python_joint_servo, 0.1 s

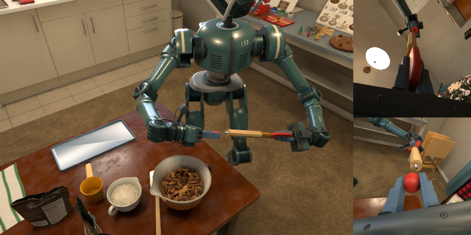R joints 70 34 -49 57 -48 90 -110, 565 -148 260, -14 95 -29, 80 28 54, 26. L joints 36 34 -35 78 -28 61 117, 531 106 201, 14 -95 28, 86 -3 -50, 10. Torso joints 323. Base. Camera 1240 -327 922, -76 5 -65, 8 100 -1
right.servo_j([1.216, 0.600, -0.850, 0.993, -0.841, 1.568, -1.916])
right.gripper.move(0.026)
left.servo_j([0.625, 0.601, -0.613, 1.364, -0.492, 1.072, 2.051])
left.gripper.move(0.010)
torso.move(0.323)
base.move(0.000, 0.000, 0.000)

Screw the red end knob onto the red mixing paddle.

right.servo_j([1.213, 0.599, -0.850, 1.001, -0.842, 1.560, -1.914])
right.gripper.move(0.001)
left.servo_j([0.624, 0.599, -0.611, 1.364, -0.489, 1.073, 2.048])
left.gripper.move(0.000)
